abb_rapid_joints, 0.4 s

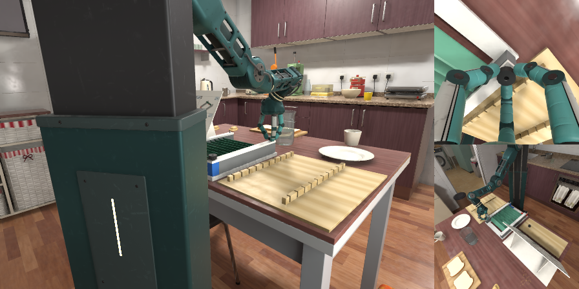R joints 31 43 51 40 -101 83, 550 -199 87, 0 0 -100, -31 -95 0, 25, tips 0 -20 153, 17 10 153, -19 11 154. Torso joints 708. Base. Camera -450 -238 322, 93 25 -26, 26 -97 -2
MoveAbsJ [30.6,42.7,51.4,39.5,-101.0,83.1], vmax, fine, tool0;
g_MoveTo 24.8;
Set_thumb [0.0,-20.1,153.5];
Set_index [17.5,10.1,153.4];
Set_middle [-18.8,10.9,154.1];
Set_torso [708.0];
Set_base [0.0,0.0,0.0];

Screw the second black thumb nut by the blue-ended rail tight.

MoveAbsJ [28.7,29.4,75.9,28.6,-77.7,133.4], vmax, fine, tool0;
g_MoveTo 7.3;
Set_thumb [0.0,-9.2,148.3];
Set_index [5.4,3.1,146.9];
Set_middle [-5.2,2.9,146.8];
Set_base [0.1,0.0,0.0];
